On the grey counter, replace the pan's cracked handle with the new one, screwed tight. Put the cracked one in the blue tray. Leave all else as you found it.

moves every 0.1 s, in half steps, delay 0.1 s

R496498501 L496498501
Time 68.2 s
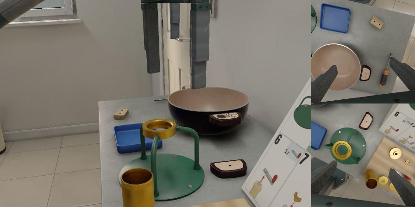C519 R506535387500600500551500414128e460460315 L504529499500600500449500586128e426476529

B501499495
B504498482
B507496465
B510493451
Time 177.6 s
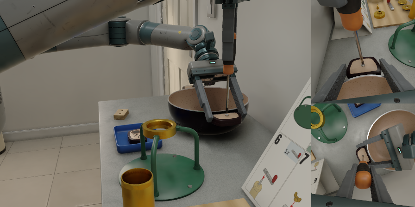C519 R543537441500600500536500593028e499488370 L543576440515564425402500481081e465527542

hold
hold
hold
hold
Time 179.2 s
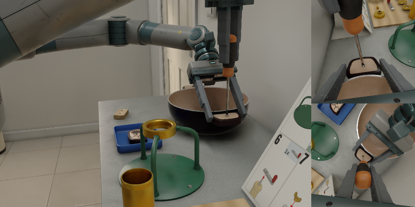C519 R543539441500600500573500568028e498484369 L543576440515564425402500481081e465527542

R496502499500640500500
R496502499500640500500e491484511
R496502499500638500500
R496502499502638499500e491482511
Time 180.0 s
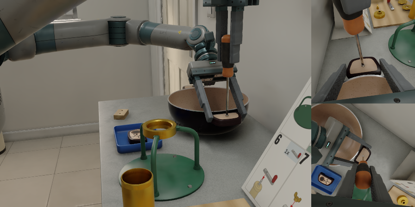C519 R542539441500600499557499418028e494476370 L543576440515564425402500481081e465527542

R496502501500646500500
R496502501502646499500e485478519
R498502499502646499500
R498502501502646499500e484478524
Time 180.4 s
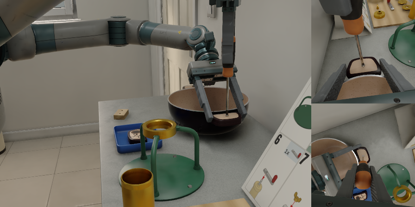C519 R542539441500600499471499404028e490471373 L543576440515564425402500481081e465527542

R498502501500646500500
R498502501500646500500e482478529
R498498499500610500500e491492517
R498492499500538500500e505510503
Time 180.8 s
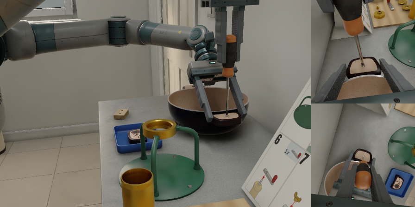C519 R543539441500600499407500463028e487466376 L543576440515564425402500481081e465527542

R498486499500460500500
R498488499502402501500
R497492497501372502500e523534487
R497498497500360500500e522534491
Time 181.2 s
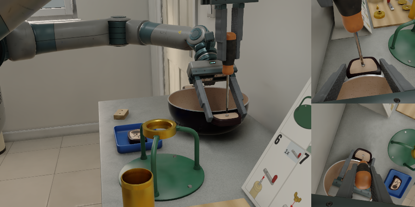C519 R542538441500600500414500450028e488468375 L543576440515564425402500481081e465527542

R497496497500358500500
R497498497500356500500e521534494
R497498497498356501500
R497498497498356501500e518532499
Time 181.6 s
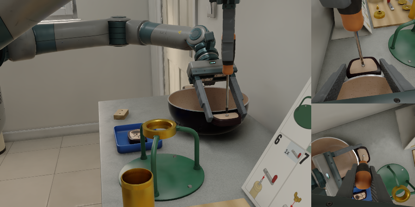C519 R542538441500600500473500404028e491473372 L543576440515564425402500481081e465527542

R498498499500356500500
R498498499501358502500e516532499
R499498496501360502500
R499498496498362501500e512526505
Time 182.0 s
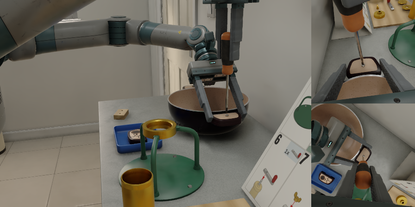C519 R542538441500600500558500419028e494478370 L543576440515564425402500481081e465527542

R499498498500364500500
R498498499500362500500e510524505
R498498499500362500500
R498498499500362500500e510522505
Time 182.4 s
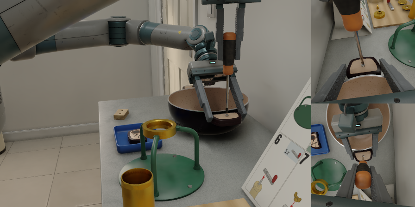C519 R542538441500600500600500501028e497482370 L543576440515564425402500481081e465527542

R498500499500362500500
R499498498500362500500e508522506
R499498498500362500500
R499498498500364500500e507520508
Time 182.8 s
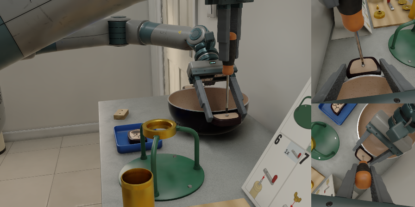C519 R543538441500600499565500576028e498485369 L543576440515564425402500481081e465527542

R498498501500366500500
R498498499500400500500
R496498499500446500500
hold
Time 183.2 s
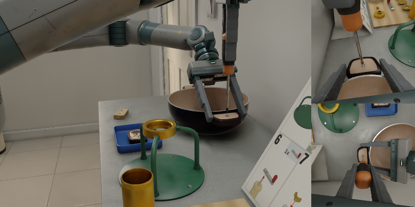C519 R543538441500600500498500600028e499488370 L543576440515564425402500481081e465527542

hold
hold
R499504498500460500500e504508505
R499510498500430500500
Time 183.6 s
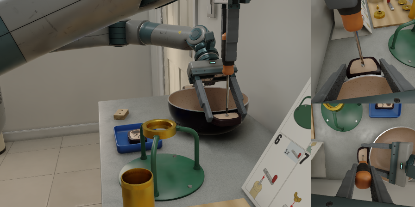C519 R543538441500600499493501600028e499489370 L543576440515564425402500481081e465527542

R498510499500450500500
R498506499500500500500
R498504499500560500500e497498505
R498504499500602500500
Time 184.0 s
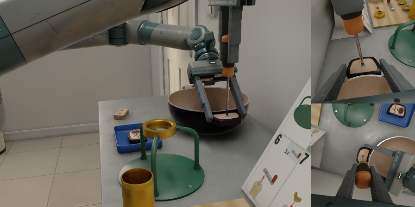C519 R543539441500600499473501596028e500490369 L543576440515564425402500481081e465527542

R498502499502626499500
R497502497500634500500e495488504
R497502497500636500500
R498502499500636500500
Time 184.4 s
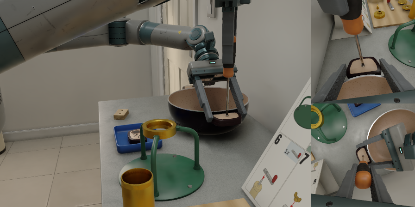C519 R543539441500600500546500589028e499488369 L543576440515564425402500481081e465527542

R496502499500634500500e494486508
R496502499500634500500
R496502499500636500500
R496502499500636500500e492486509
